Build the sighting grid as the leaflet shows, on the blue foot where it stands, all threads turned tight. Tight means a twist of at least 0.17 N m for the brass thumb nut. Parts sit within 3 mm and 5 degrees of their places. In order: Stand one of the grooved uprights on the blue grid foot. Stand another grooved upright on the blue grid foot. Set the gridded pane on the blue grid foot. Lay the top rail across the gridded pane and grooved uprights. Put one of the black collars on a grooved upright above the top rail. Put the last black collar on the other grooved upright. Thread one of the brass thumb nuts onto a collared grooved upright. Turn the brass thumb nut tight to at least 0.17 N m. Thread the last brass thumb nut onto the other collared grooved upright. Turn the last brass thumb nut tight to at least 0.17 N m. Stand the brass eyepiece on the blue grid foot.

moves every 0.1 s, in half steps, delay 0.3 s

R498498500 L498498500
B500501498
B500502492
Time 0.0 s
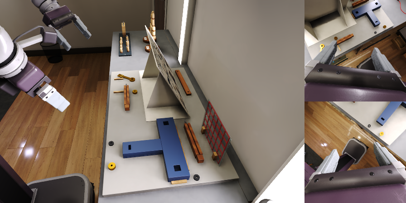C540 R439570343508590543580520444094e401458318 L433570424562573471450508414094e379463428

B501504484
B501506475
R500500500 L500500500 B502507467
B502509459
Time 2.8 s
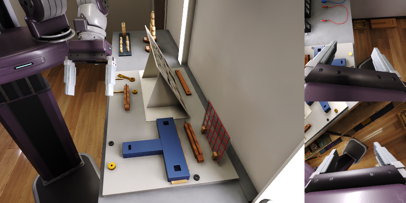C540 R390570306543590510479520404094e352458331 L462571342497573432401508513094e444463394

B500502492
hold
hold
L510504504500498500495
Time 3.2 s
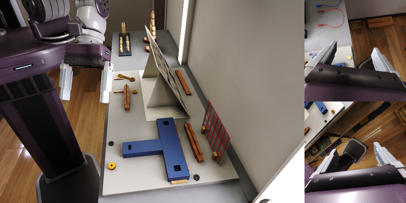C540 R386570306543590507473520406094e350458333 L461571337492573432402508520094e446463390

L523514506500496500485
L545526509498494502500
L563536512498492502490
L581546515498490502500
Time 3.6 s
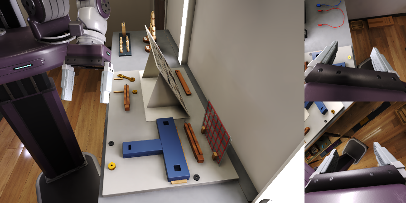C540 R386570306543590507473520406094e350458334 L462571338493573432402508519079e447463389

L593552515498488502489
L599554514498488502500
L601552515498486502490
L601550515498486502500
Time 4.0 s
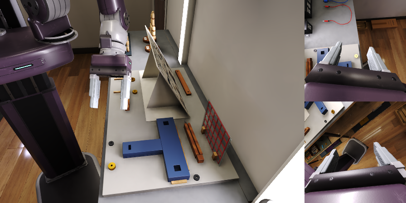C540 R386570306543590507473520406094e349458334 L477580340495571430401506513058e460471388

L601548515498486502494
L601550517498486502500
L598550518498486502500
L596552522498486500500
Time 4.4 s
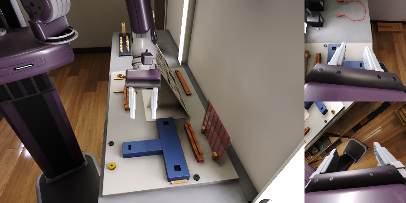C540 R386570306543590507473520406094e349458334 L498592343500570429400504504042e476484390

L591556527498486500500
L586558530498486502500
L582558532498486502500
L570552528498488500500
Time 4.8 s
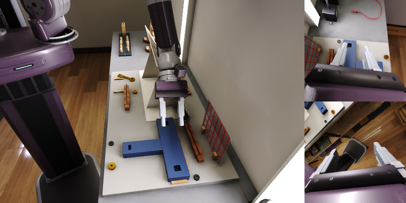C540 R386570306543590507473520406094e349458334 L517602347504569427400502496042e489498394

L557542522498492498500
L540526515498494498500
L523514510
L509506506500496498500
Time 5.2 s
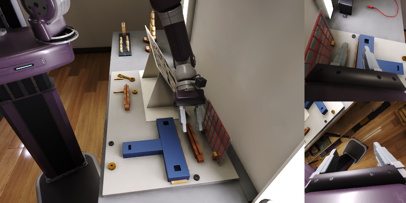C540 R386570306543590507473520406094e349458334 L536616354509567427401500487042e497514399

hold
hold
hold
L498496500500500500500
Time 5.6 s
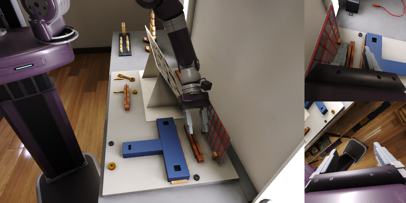C540 R386570306543590507473520406094e349458334 L540619355511567426401500485042e498521401

hold
L498502500
L500514502
L502530502
L501544504
L501552504
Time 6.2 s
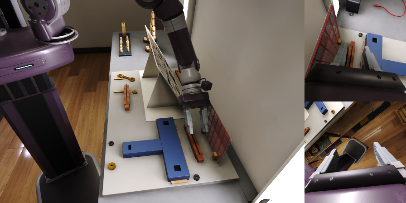C540 R386570306543590507473520406094e350458334 L541620355512567427401500485042e499521400

L501554504
L501548504
L499536504
L498522502
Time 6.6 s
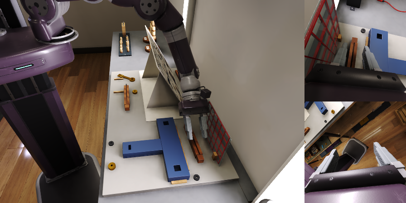C540 R386570306543590507473520406094e349458334 L541629356511567426401500485042e499531401

L498510500
L500504500
hold
hold
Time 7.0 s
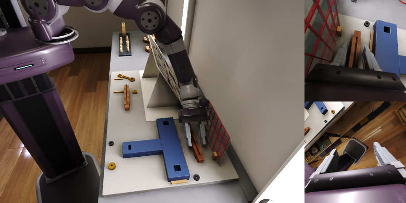C540 R386570306543590507473520406094e349458334 L542638356511567426401500485042e499540401

L496498501500500500487
hold
hold
L498496500
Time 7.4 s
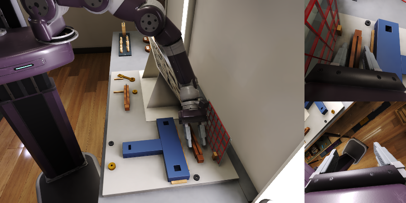C540 R386570306543590507473520406094e350458334 L542639356512567427401500485042e499541401

L498496500500502500483
hold
L498498502500500500500
hold
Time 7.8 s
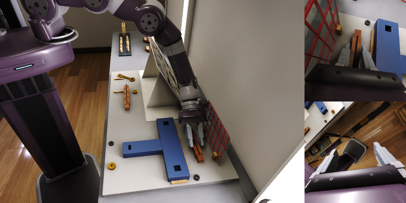C540 R386570306543590507473520406094e349458334 L542639356511567427401500485029e499541401

hold
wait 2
L496494499
L496486499
L498472500
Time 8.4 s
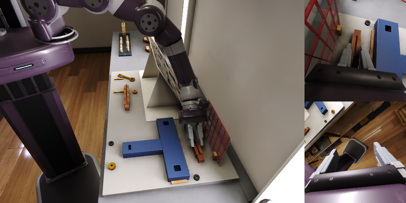C540 R386570306543590507473520406094e350458334 L542639356511567426401500485023e499541401

L496458499501502496500
L491448494502512488500
L482446485504524478500
L474450473508538463500
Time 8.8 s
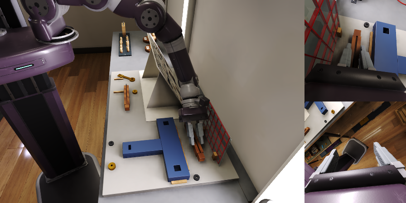C540 R386570306543590507473520406094e349458334 L542635356511567427401500485023e499538401

L465458466511552447500
L460466461512564437500
L458472459511570431500
L460476461512572429500
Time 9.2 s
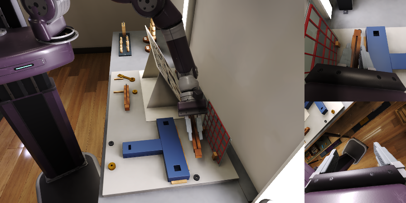C540 R386570306543590507473520406094e349458334 L538625352511568428403522506023e498526399

L463480466512574429500
L465482468514574429500
L468486472514574429500e480482476
L474488475512574429500
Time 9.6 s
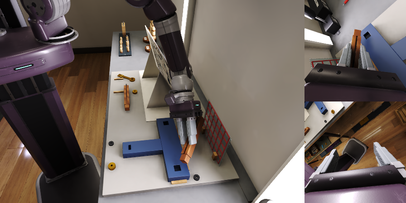C540 R386570306543590507473520406094e350458334 L530619343510570429441562553023e493518392

L477490478512576429500
L481492483511576431500
L484494487511576431500
L489500494509576431500
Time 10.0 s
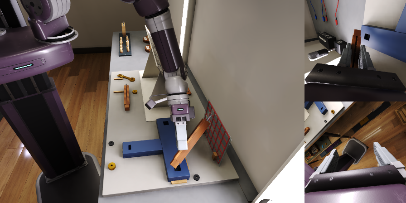C540 R386570306543590507473520406094e350458333 L524617337509572431514567572023e488515387

L492502497509574431500
L498504502510566439500
L501504504508556449500
L501504506506542463500
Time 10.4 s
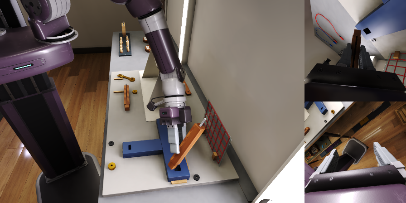C540 R386570306543590507473520406094e350458333 L522617335508573433579536549023e483515385

L501502506504526476500
L501500504502512488500
hold
hold
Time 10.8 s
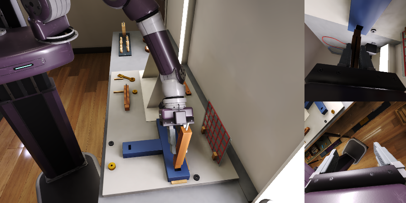C540 R386570306543590507473520406094e350458333 L522618335508574434598506518023e481518386

hold
hold
L496496501
L494496501
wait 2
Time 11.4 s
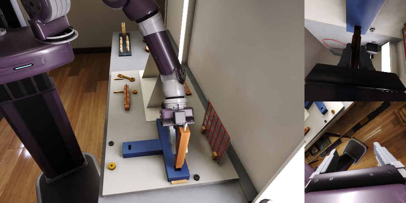C540 R386570306543590507473520406094e350458333 L522619335508575434599500513023e480518386

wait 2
L500500500498502498500
L500502500
L498506500
L498508502
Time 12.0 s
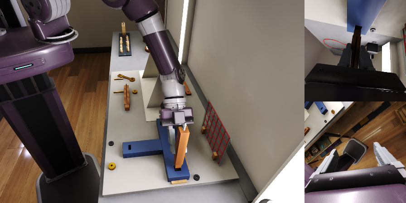C540 R386570306543590507473520406094e350458333 L522618335508575434599500513023e480518386

L498508502
L498508502
L498508502
L498506502
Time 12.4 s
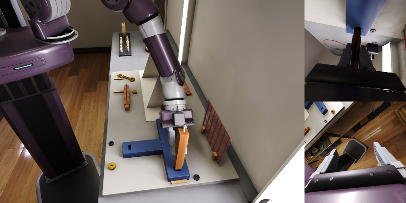C540 R386570306543590507473520406094e350458333 L522620335508574434599500512023e480520386

L498506500
L498510500
L498510502
L500508502
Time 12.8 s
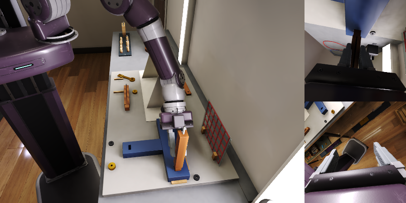C540 R386570306543590507473520406094e350458333 L522622335508574433599500512023e481522386

L498506502
L498506502
L498508502
L498508502
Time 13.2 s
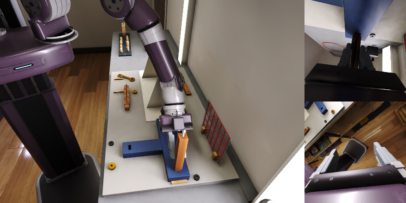C540 R386570306543590507473520406094e350458333 L522625335508574434599500512023e481524386

L498504502
L500502502
hold
hold
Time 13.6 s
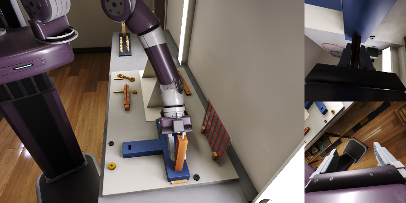C540 R386570306543590507473520406094e350458333 L522627335508574433599500512023e481526386

L500502502502500500500
hold
hold
L500498502500500500500
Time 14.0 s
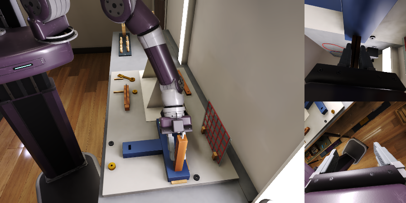C540 R386570306543590507473520406094e350458333 L522627335508574433599500512023e482526386

hold
hold
hold
L498498502
hold
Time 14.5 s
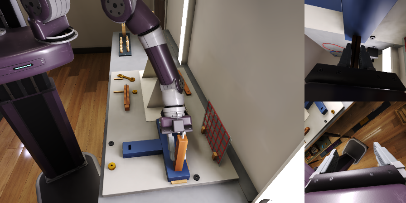C540 R386570306543590507473520406094e350458333 L522627335508574433599500512023e482526386

L498498502500500500500
hold
L498498502500500500519
hold
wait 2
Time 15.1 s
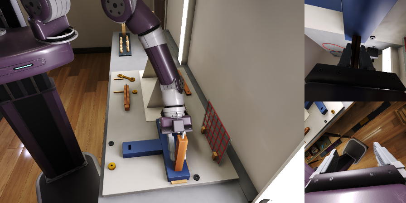C540 R386570306543590507473520406094e350458333 L522627335508574433599500512023e482526386

L498496502
L497490504
L497482506502500498500
L496468512
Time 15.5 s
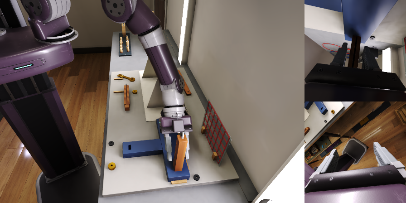C540 R386570306543590507473520406094e350458333 L522627335508574433599500512042e482526386

L495454517
L494442523500500502500
L490438527499496504500
L480448533502486512500
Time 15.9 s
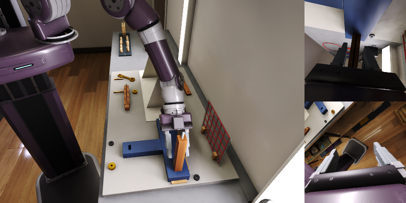C540 R386570306543590507473520406094e350458333 L522624337509575434599499512042e481522387

L467464539506474523500
L449484550512456536500
L434500558517442545500
L418510566520432550500
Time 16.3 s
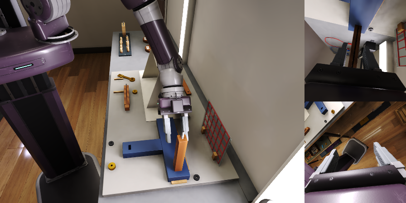C540 R386570306543590507473520406094e350458333 L521613341509575434599501515042e478511390

L411512573524426551500
L408508576528422549500
L408504578531420546500
L414502581534420540500
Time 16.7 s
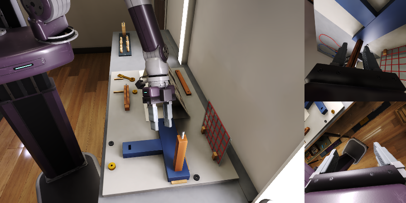C540 R386570306543590507473520406094e350458333 L509611352509583445584524549042e473500393

L421500584535418536500
L431502588531416533500
L443506590525418533500
L457516586509422534500
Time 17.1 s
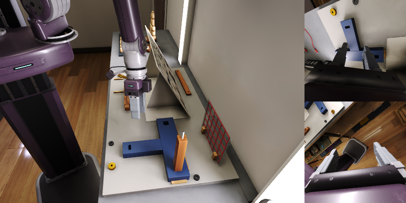C540 R386570306543590507473520406094e350458333 L491612369504594467531531590042e469490393

Re500500502 L473526581491428533500e577532598
Re499500504 L488532571473434530500e574552640
L500534563459436526500
L503530557452438522500
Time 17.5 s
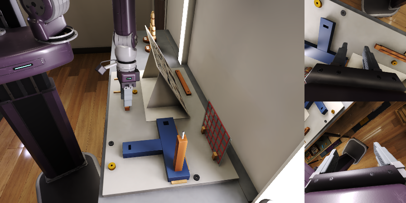C540 R386570306543590507473520406094e350458333 L477613387494599485468513594042e476488399

L501524555450436520500
L496518558453434525500
L492514562457434529500
L488510559463440530500
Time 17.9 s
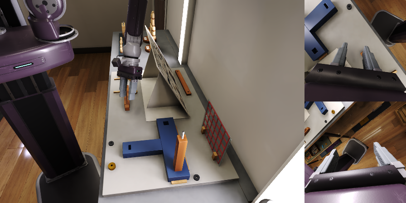C540 R386570306543590507473520406094e349458334 L476621403488587452421521557042e487501433

L486508550469450529500
L488506537478466523500
L492504523488478514500
L495502507495490507500
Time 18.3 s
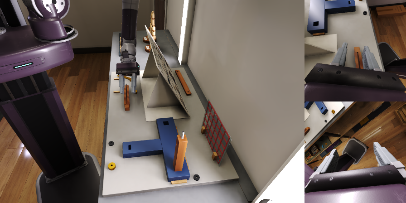C540 R386570306543590507473520406094e349458334 L474624416503564423401513507042e474518462

L498500500
hold
hold
hold
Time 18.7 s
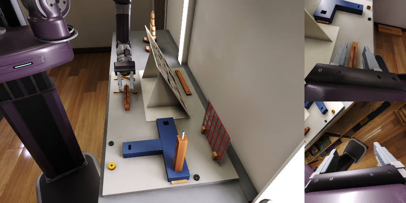C540 R386570306543590506473520406094e349458334 L472625422511555417401500488042e466524470

hold
L500498498
L501498496
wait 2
L498500500
